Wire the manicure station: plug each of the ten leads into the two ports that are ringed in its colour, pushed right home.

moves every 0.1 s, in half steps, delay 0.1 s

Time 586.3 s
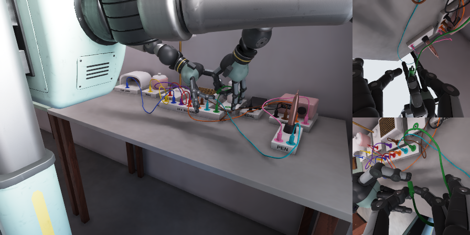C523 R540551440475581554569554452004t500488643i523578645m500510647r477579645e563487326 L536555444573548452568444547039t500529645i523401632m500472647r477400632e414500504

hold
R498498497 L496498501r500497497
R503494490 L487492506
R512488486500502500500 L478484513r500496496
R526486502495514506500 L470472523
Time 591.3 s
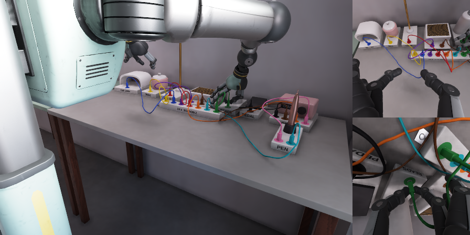C523 R564582498486591539401485501004t500489643i523578644m500510647r477579645e558498399 L470538488526573563581519445040t500529645i523398629m500472647r477401632e418429474

R498526494
R498520494
hold
hold
R498508497
R498498497
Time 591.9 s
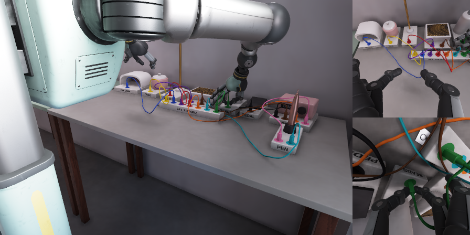C523 R564583498486591539401484501003t500490642i523578644m500511647r477579645e557499399 L470538488526573563581519445040t500529645i523398629m500472647r477401632e418429474

R498496497 L499498498
R498496497
hold
hold
R497496500
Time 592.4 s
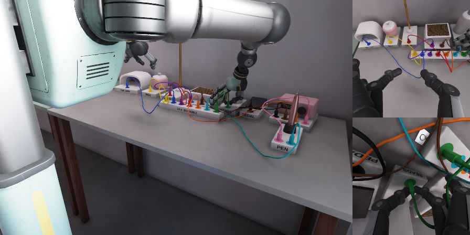C523 R564583498486591538401484501004t500490642i523578644m500511647r477579645e557498399 L470538488526573563581519445040t500529645i523398629m500472647r477401632e417429474

hold
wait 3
R498494497
hold
hold
hold
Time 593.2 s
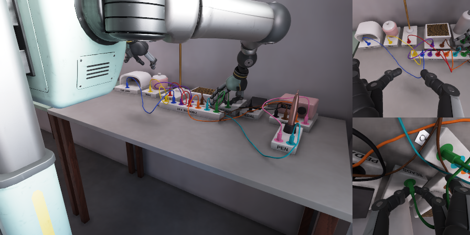C523 R564583497486591538401484501004t500489642i523578644m500511647r477579645e558498399 L470538488526573563581519445040t500529645i523398629m500472647r477401632e417429474

Rt500532478i500502500m500448453r500501499
Rt500516491i500509496m500467478r500511494
Rt500495500i500518490m500498496r500519488
Rt500488502i500514492m500511499r500518489
Rt500487503i500516489m500513500r500513491
Rt500488503i500514488m500513501r500508493
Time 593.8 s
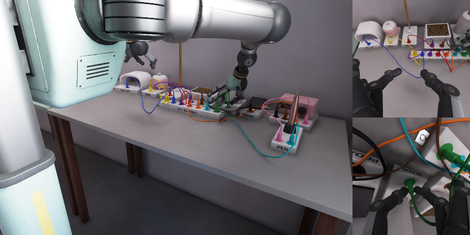C523 R564582498486591538401485501020t500480644i523594637m500518646r477598633e558498399 L470538488526573563581519445040t500529645i523398629m500472647r477401632e417429474

Rt500495501i500514487m500505501
Rt500499500i500512488
Ri500509491m500499500r500504496
R497494500r500504496
R498484497t500501500i500504496m500499500
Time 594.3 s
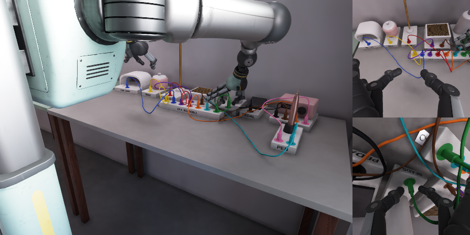C523 R564583497486591538401485501030t500476645i523607625m500523647r477599633e558498399 L470538488526573563581519445040t500529645i523398629m500472647r477401632e418429474

R500468493i500502498
R502452486i500501500
R504436478i500501499r500504496
R508418473
R509398467e513450474
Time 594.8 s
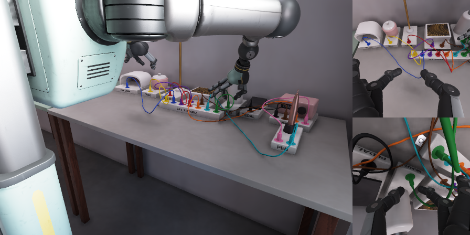C523 R565574494489592538401488501028t500476645i523591638m500522647r477598633e560494394 L470538488526574563581519445040t500529645i523398629m500472647r477401632e417429474

R511384463i500517486r500504496e508442477
R505396462i500504497e503446483
R503404473i500498502
R501408480i500496504
R497428485r500504496e495458493
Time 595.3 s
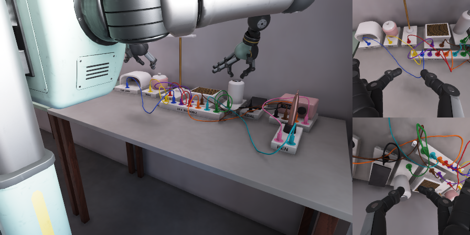C523 R568545486487591539401485501028t500476645i523604627m500522647r477598633e563481385 L470538488526573563581519445040t500529645i523398629m500472647r477401632e417429474

R496464491r500506494e496476501
hold
hold
Rr500504496
hold
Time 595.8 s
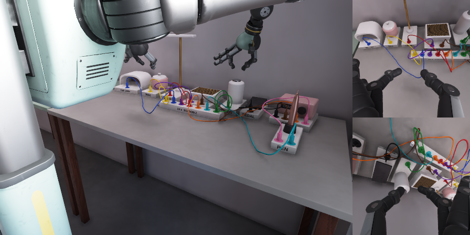C523 R568539484486591538401485501028t500476645i523602630m500522647r477599632e563475384 L470538488526573563581519445040t500529645i523398629m500472647r477401632e417429474

hold
R494498499
hold
Rr500504496
hold
R497498500
R498498497t500498500m500502500
R496496483500506500500t500495500m500505500r500504496
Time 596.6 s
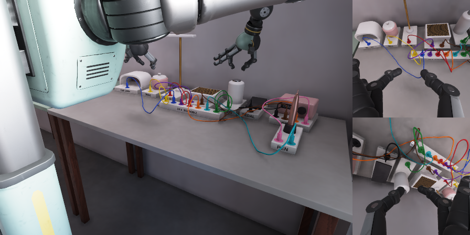C523 R567539485486591538401485501028t500476645i523602630m500522647r477598633e563475384 L470538488526573563581519445040t500529645i523398629m500472647r477401632e417429474

R494496467499512498500t500494500m500506500
R492496450500520497500
R492494433499526496500e517500430
R490492412500528497500r500504496e514492415
R486492400500528497500e512500402
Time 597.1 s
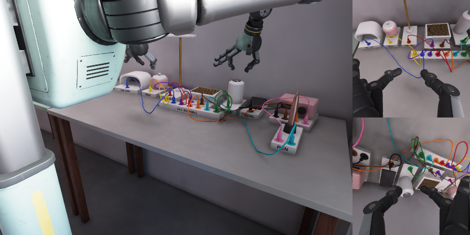C523 R567539474494592540402487515039t500471645i523602630m500528647r477598633e566476372 L470538488526573563581519445040t500529645i523398629m500472647r477401632e417429474

R487494394502528496500e506510401
R489494393502530496500
R488494396502528499500r500504496
R488492399503528498500
R488494413503524498500
